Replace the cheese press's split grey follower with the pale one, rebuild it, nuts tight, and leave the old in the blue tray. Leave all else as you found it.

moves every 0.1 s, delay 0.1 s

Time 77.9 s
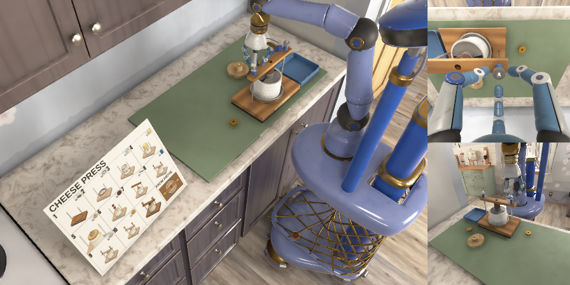C551 R536742535500600500404500471038t500473647i523513646m477514647e608680495

R500514500t500502500i499499500m502499500
R501507500t500503499i496498499m505497498
Rt500499500i500500501m499500500
Rt500499500m499501500
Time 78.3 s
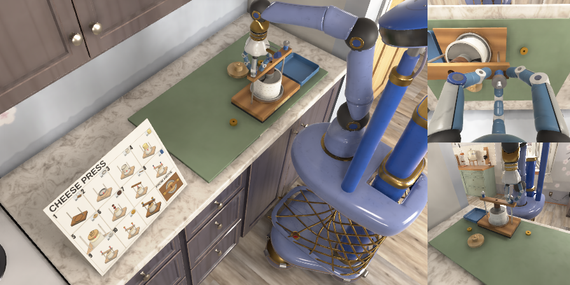C551 R536747535500600500404500471030t500477646i520512646m481511646e608680495

Rt500501501i499500501m501500501
Rt500504501i496497500m503498501
Ri495497499
Rt500506500i495497500m504497500
Rt500506500i495498500m505497500
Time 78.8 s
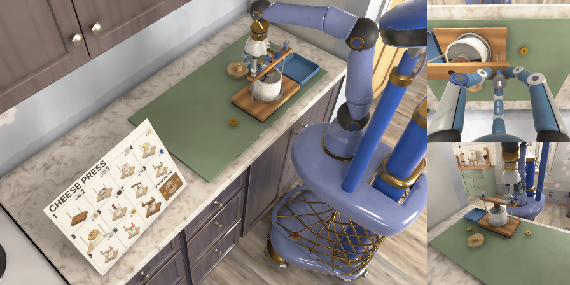C551 R536747535500600500404500471026t500479647i518510647m482510647e608680495

Rt500506499i496498500m505497499
Rt500506500i495497500m505497500
Rt500501499i498499499m502499499
Rt500505497i493496496m507496496
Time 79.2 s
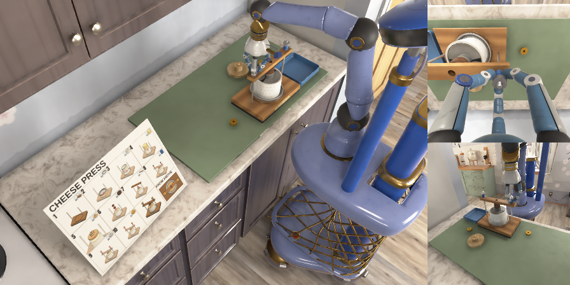C551 R536747535500600500404500471016t500485647i514508647m485508647e608680495

Rt500509495i487493492m513493492
Rt500512494i484491491m516492491
hold
hold
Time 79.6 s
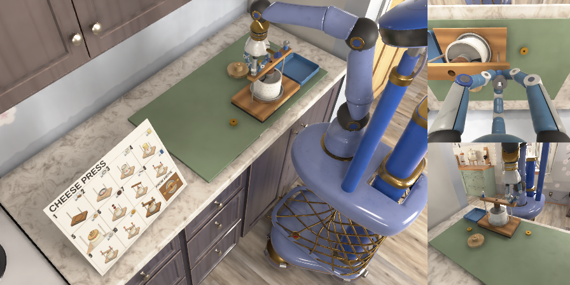C551 R536747535500600500404500471014t500486646i513508646m487507646e608680495

R500493500m514493492
R500485500
R500475500
R499467500
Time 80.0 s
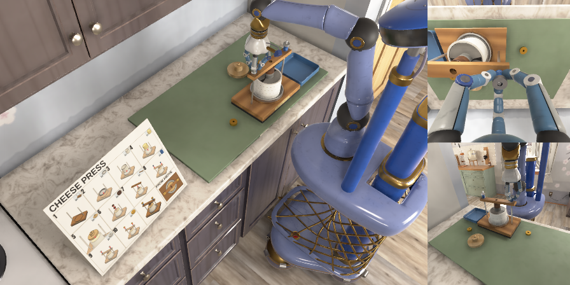C551 R536744535500600500404500471013t500486646i513508646m487507646e608680495

R497469500
R493478499
R484492496
R475506492
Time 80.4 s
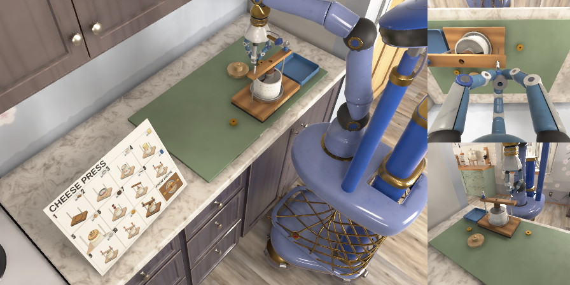C551 R535732535500600500404500471013t500486646i513508646m487507646e606680495

R467520490
R464530490
R467538491
R472543492e477508497
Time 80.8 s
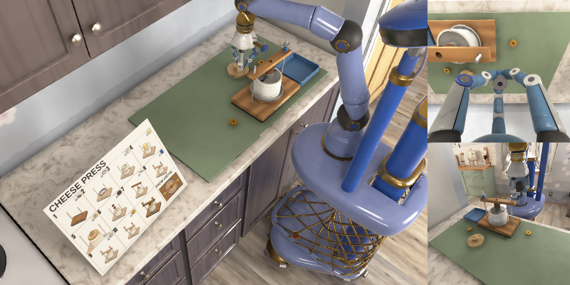C551 R522739531501600500404501471013t500486646i513508646m487507646e596683496

R478547493
R482550494
R487551497
R490552498
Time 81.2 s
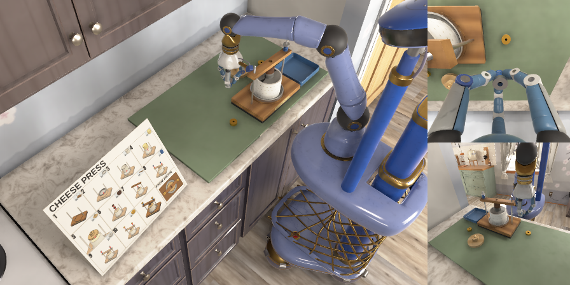C551 R512759528501600500404501471013t500486646i513508646m487507646e586687496

R493552498
R495552499
R497547499
R499541500
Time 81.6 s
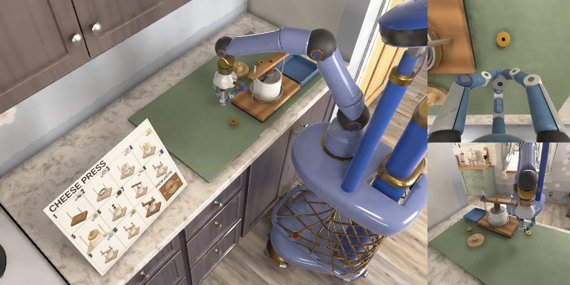C551 R508782527501600500404500471013t500486646i513508646m487507646e578691497

R501530500i484491491m514494493
R501519500t500508496i488493493m511496495
R500508500t500503499i496498498m504498498
R500503500t500499500i501500500m499500500
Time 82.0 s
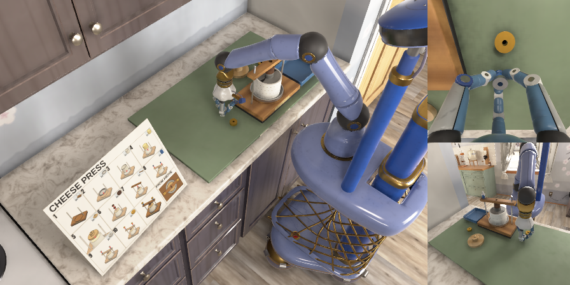C551 R508795527500600500404500471013t500486646i513508646m487507646e574694498

R501501500t500499500i501501500m499500500
Rt500498500i501501500m498501500
Rt500498500i502501500
Rt500494500i505503500m495503500
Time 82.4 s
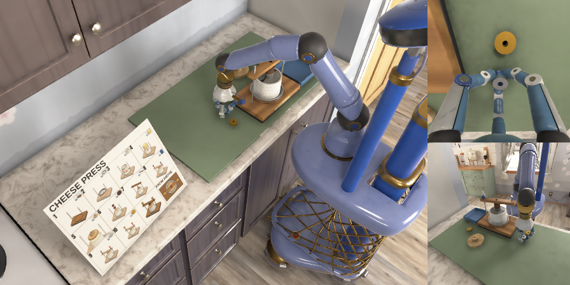C551 R508796527500600500404500471018t500484646i515509647m485508646e574694498

Rt500490500i508504500m492505500
hold
hold
Rt500498500
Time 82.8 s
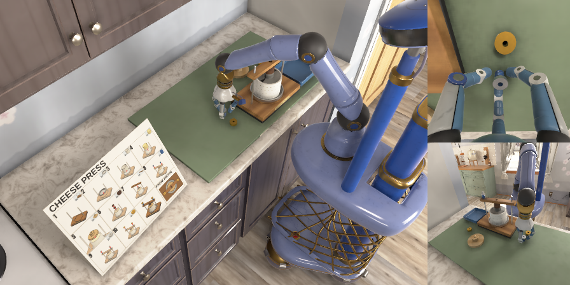C551 R508796527500600500404500471034t500475646i522512647m479512646e574694498

hold
R500499500
R500496500
R500492500
R500483500
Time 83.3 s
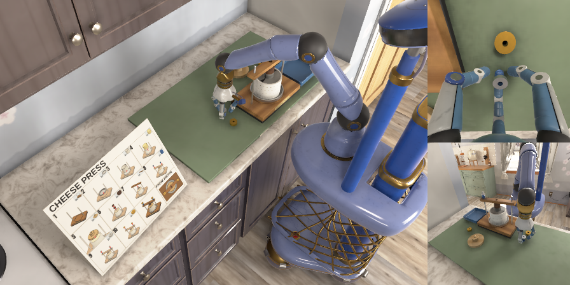C551 R508796527500600500404500471038t500473646i523513647m477513646e574694498

R500470500
R501460504
R503456512
R506456521e511494502
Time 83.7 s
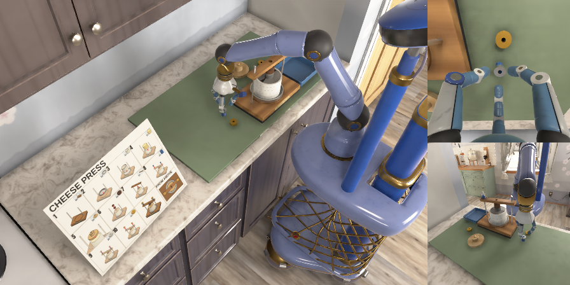C551 R508784528500600500404500471038t500473646i524513647m477513646e578691497

R511458528
R517462530
R523465530
R528467528
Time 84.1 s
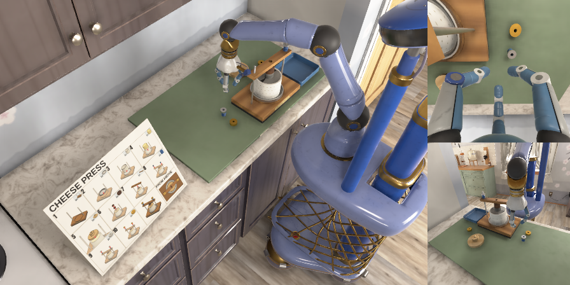C551 R513766538500600500404500471038t500473646i524513647m477513646e584689500

R534470525
R538472524
R539474522
R541475521
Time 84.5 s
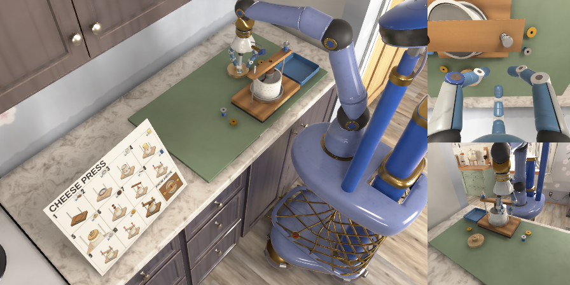C551 R527753549499600500404499471038t500473646i524513647m477513646e593685501

R541477520
R541478521
R542479521
R543480522
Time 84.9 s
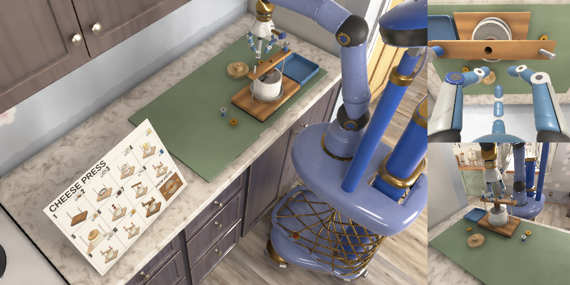C551 R544743558499600500404499471038t500473646i524513647m477513646e603681501

R543481523
R540486522
R535493519
R526500514
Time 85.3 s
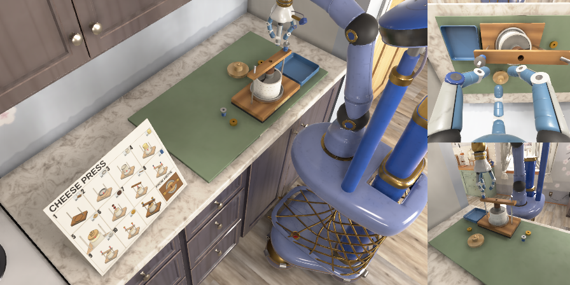C551 R563735567500600500404499471038t500473646i524513647m477513646e610680501

R514506508
R505507503
R502505501
R501502501
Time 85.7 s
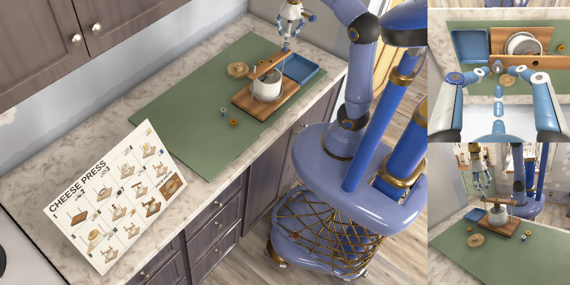C551 R570736571500600500404500471038t500473646i524513647m477513646e611680501

hold
hold
hold
R501505500
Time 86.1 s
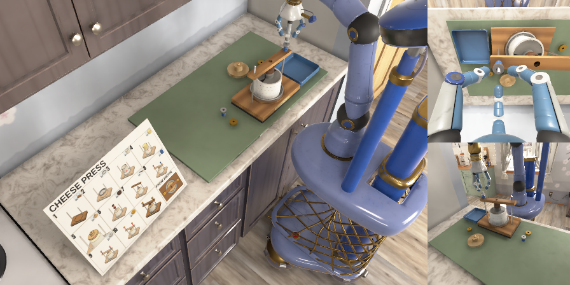C551 R570737572500600500404500471038t500473646i524513647m477513646e611680501

R501511501
R501519501
R500524500t500502500i498499500m502499500
R500521500t500503499i495498498m504498499
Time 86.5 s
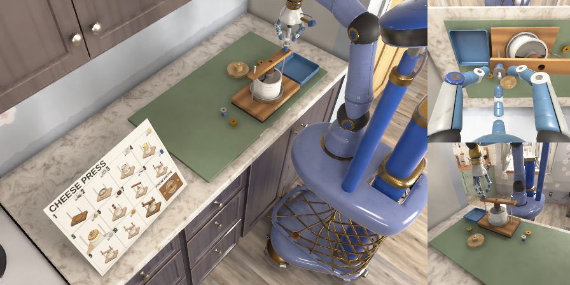C551 R571743572500600500404500471038t500473646i524513647m477513646e612680501

R500515500t500501500i498499500m502499500
R500507500t500503499i495498498m504498498
R500502500t500507498i491495497m508495497
Rt500501500i499499500m502499500
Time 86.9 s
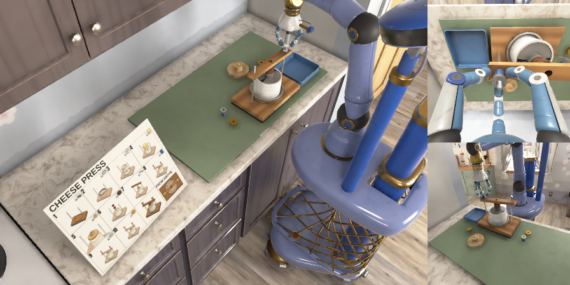C551 R571749572500600500404500471030t500476646i519511646m480511645e611680501

Rt500502499i496498499m504498499
Rt500505498i493496497m507496497
Rt500510496i488493494m512493494
Rt500508497
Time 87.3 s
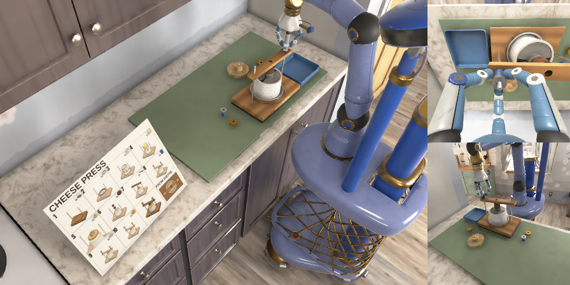C551 R571749572500600500404500471018t500482644i514508644m486508644e611680501

Ri490495496m509495496
Rt500505499i490495495
hold
Rm509496496
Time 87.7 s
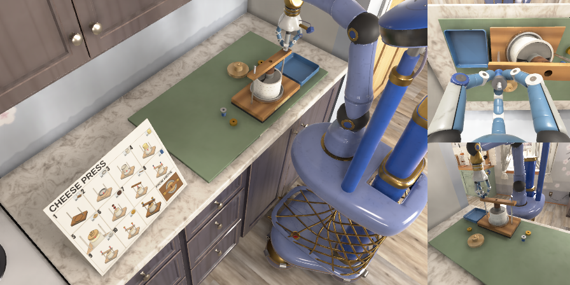C551 R570749572500600500404500471014t500484644i513507644m487507644e611680501

hold
hold
Rt500502499i495497498m505498498
Rt500499500i499500500m500499500
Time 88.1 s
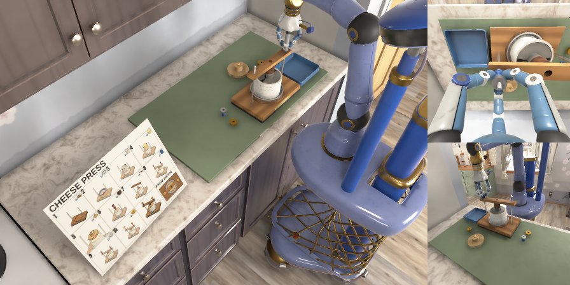C551 R570749572500600500404500471014t500485644i513507644m487507644e611680501

Ri501500500m499500500
Rt500498500i501501500m499501500
Rt500498500i502501500m498501500
Rt500497500m498501500
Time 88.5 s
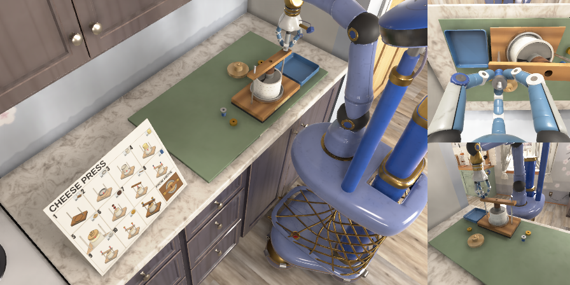C551 R571749572500600500404500471018t500483644i515509645m485508644e611680501

Rt500494501i506503501m494503501
Rt500493501i506504501m494504501
Rt500494502i506503501m494504502
Ri504502501
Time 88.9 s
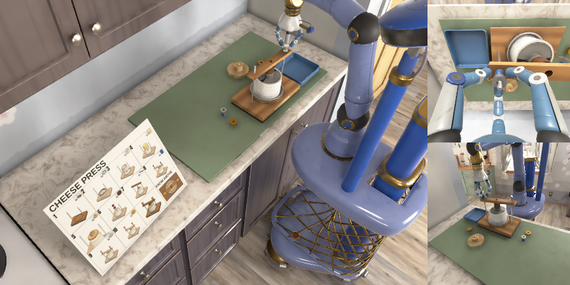C551 R571749572500600500404500471031t500476645i520512646m480511645e611680501

Rt500498501
hold
Rm499501500
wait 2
R500495500
R500489500
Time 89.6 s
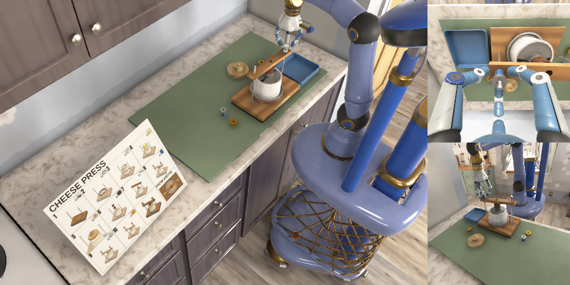C551 R571748572500600500404500471038t500473646i523513646m477513647e611680501

R500481500
R500475500
R501479500
R501487500
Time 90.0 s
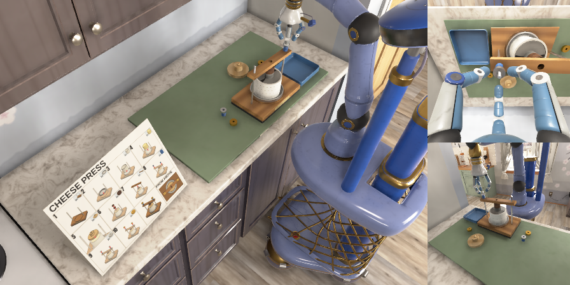C551 R571740572500600500404500471038t500473646i523513646m477514647e612680501

R500493500
R499496500
hold
hold
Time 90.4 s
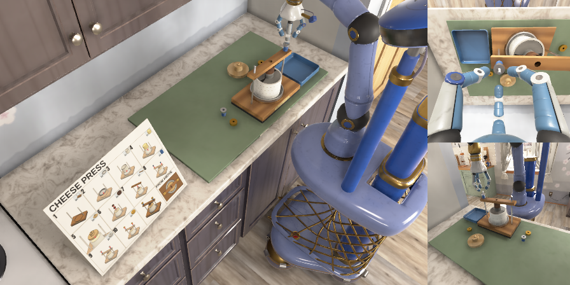C551 R571737572500600500404500471038t500473646i523513646m477514647e612680501

hold
R500505500
R500511499
R500518499
R500522500t500502500i498499500m502499500
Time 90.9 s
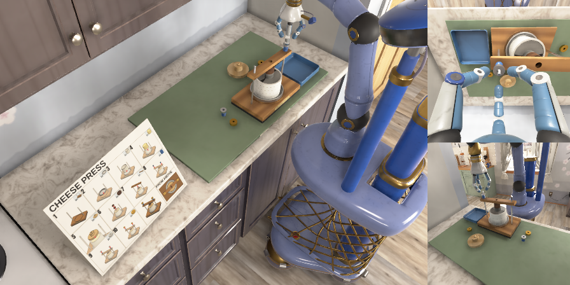C551 R571740572500600500404500471038t500473646i523513646m477514647e612680501

R500520500t500503499i496498499m504498499
R500514500t500502500i498499500m502499500
R500507500t500503499i496498498m504498498
Rt500507498i491495497m509495497
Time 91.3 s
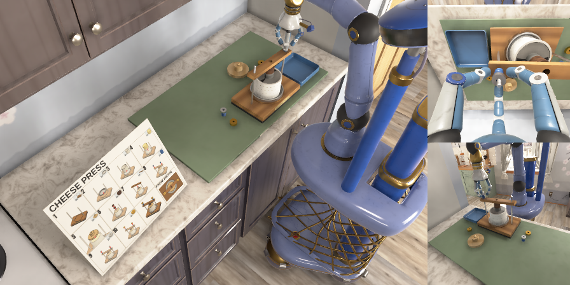C551 R571748572500600500404500471032t500476646i521512646m479512646e612680501

Rt500499501i501501501m499500501
Rt500499501i501501502m498501502
Rt500502502i504502502m496502502
hold
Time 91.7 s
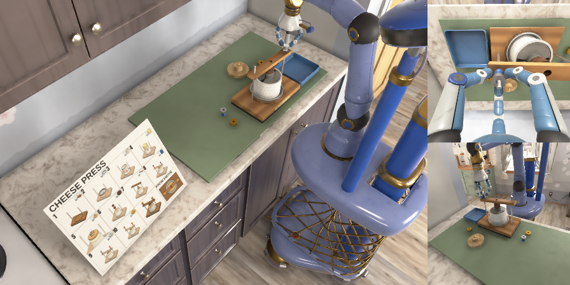C551 R570748572500600500404500471028t500477646i519511646m481511646e612680501

Rt500505500
Rt500506500
Rt500506500
Rt500502499i497499499m503498499
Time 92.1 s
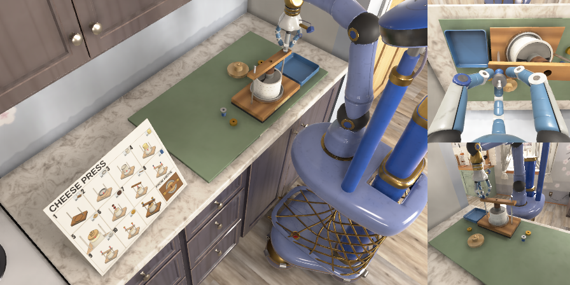C551 R570748572500600500404500471027t500482647i520511647m479512647e612680501

Rt500505496i491495496m509495496
Rt500510494i486492493m514492493
Rt500511494i486492493m514492493
Rt500510495i490495495m509495496
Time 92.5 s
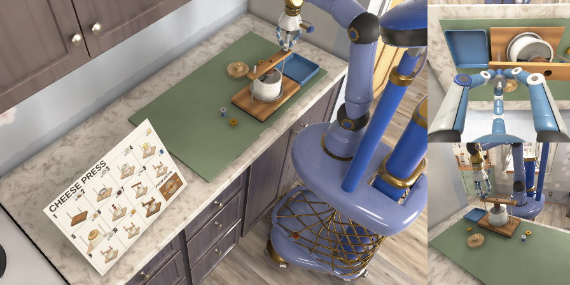C551 R571748572500600500404500471016t500485645i514508644m485508644e612680501

hold
Ri491495496
hold
hold
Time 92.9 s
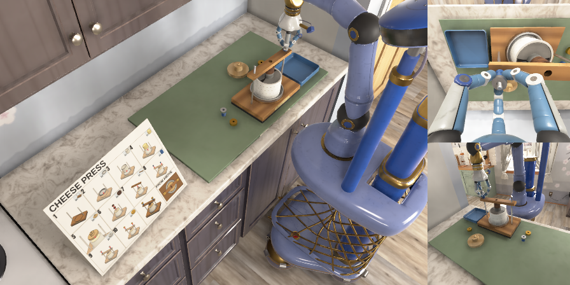C551 R571748572500600500404500471014t500486645i513507644m486507644e612680501

hold
R499493499
R499486499
R499475500
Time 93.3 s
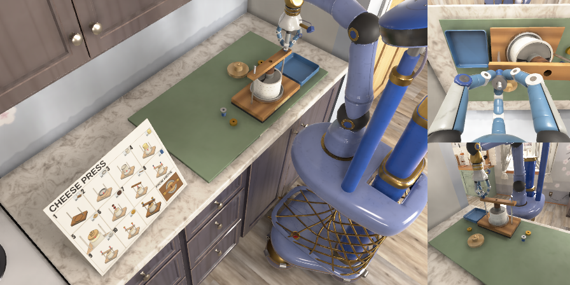C551 R571747572500600500404500471014t500486645i513507644m486507644e612680501

R499467500i491494495
R500467501
R500473504
R498487514500500500500
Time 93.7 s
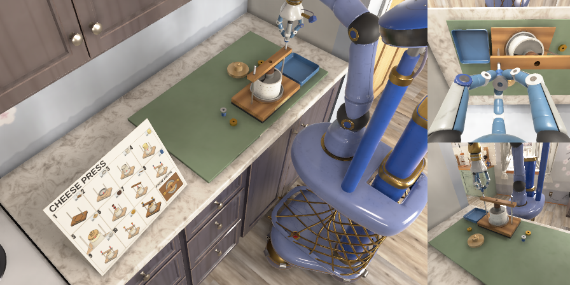C551 R570735572500600500404500471014t500487645i514508644m486508644e612680501

R497501524
R496513534t500509496i491492494m507495496e475510521
R496522540
R495528541
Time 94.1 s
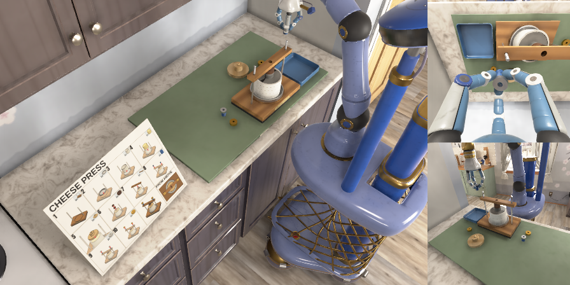C551 R570734581500600500404500471014t500487645i514507644m486508644e604683508

R496532541
R497535539
R496537536
R496541532
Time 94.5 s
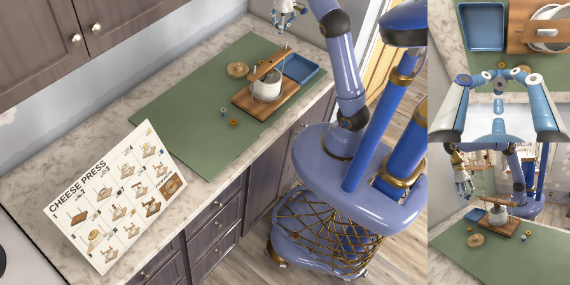C551 R568748598501600499404500470014t500486645i514507644m486507644e594690522

R497544529
R498546524
R498547520
R499549515
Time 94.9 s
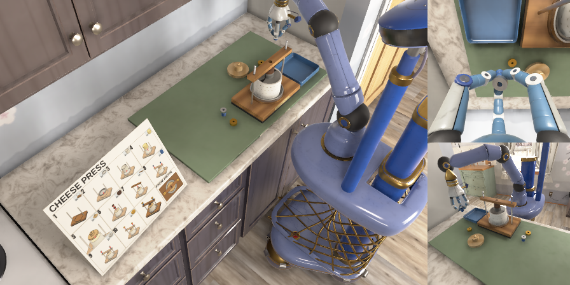C551 R567766611500600499404500470014t500486645i514507644m486507644e589699533

R499550511e489515511
R499546506
R499541503
R500529501
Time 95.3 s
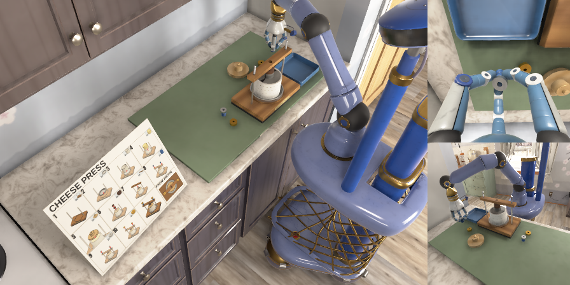C551 R566787616500600499404500470014t500486645i514507644m486507644e585706539

R500517500t500507497i493494496m505496498
R500508500t500502499i497498498m502499499
R500503500t500499500i501500500m499500500
Ri501500500m499501500
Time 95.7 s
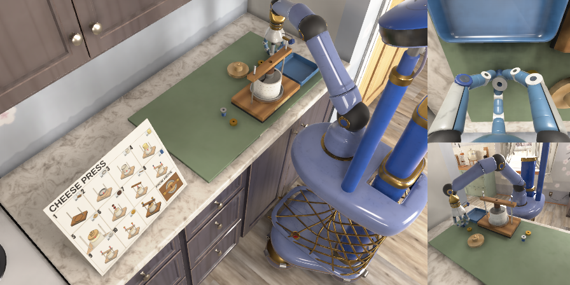C551 R566796616500600500404500470014t500486645i514507644m486507644e584708540

Rt500498500i501501500m498501500
Rt500497500i502501500m498501500
Rt500492500i505503500m495503500
Rt500491500i508505501m493505501
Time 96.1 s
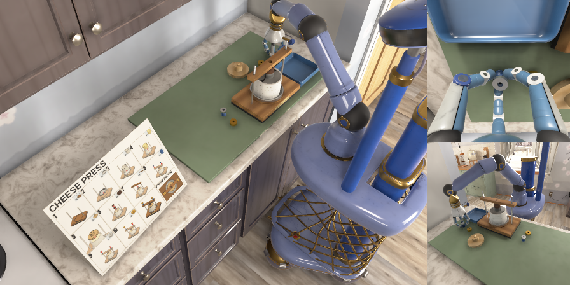C551 R566796616500600500404500470019t500484646i516509644m484508644e584708540

Rt500492501i507505502m493505502
Ri504503502
Ri501501501m499501501
Rt500499500
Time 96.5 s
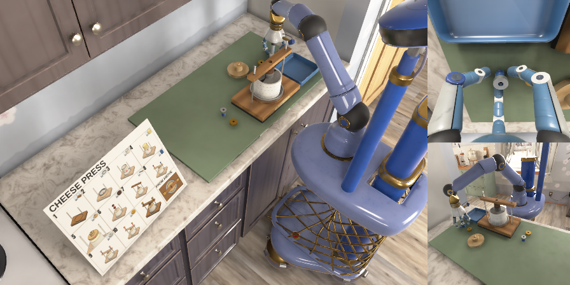C551 R566796616500600500404500470038t500474646i524514646m477513646e584708540

Rt500499500
hold
Rm499500500
R500497500t500494500i504503500m495503500
R500491500t500489500i509506500m490506500
R500481499501502500500t500488500i511506500m489506500
R500469499500505500500i508504500
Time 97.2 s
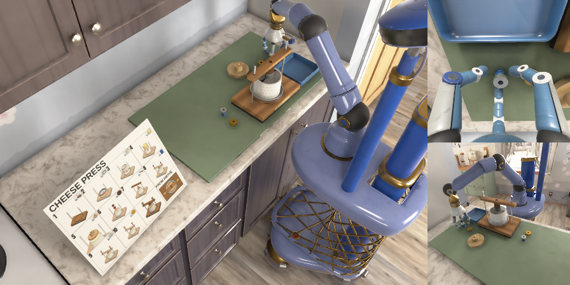C551 R566795616500600500404500471047t500468646i527516646m473515646e584707540

R499459497500508500500
R498452495500512500500
R496449491500514500500
R494449488499515500500
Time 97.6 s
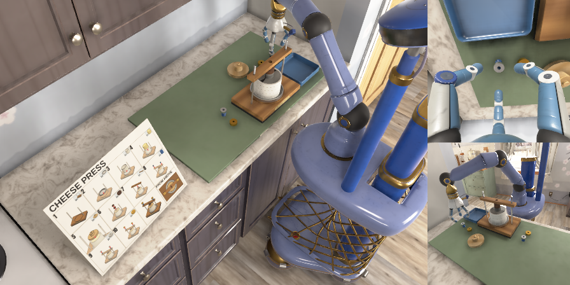C551 R566779615500600501402500482064t500460646i534520647m465520646e586703536

R493451483499516500500e500490486
R491453478499516500500e499489482
R489457473499515500500
R488461468499515500500
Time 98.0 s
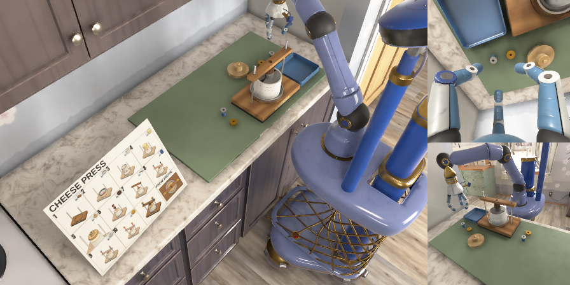C551 R563757608500600501400500505064t500460646i535520647m465520646e587697529

R487468462499516500500
R486475456499516500500
R488481452499515500500
R490487450499515500500
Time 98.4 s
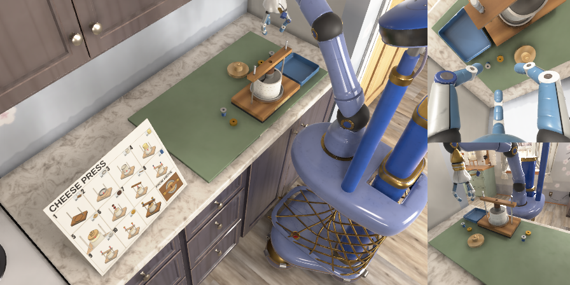C551 R557743592500600501404499528064t500460646i535520647m465520646e590690517

R491493448499516499500
R493498447499516499500
R495503449499515500500
R497508453498515500500
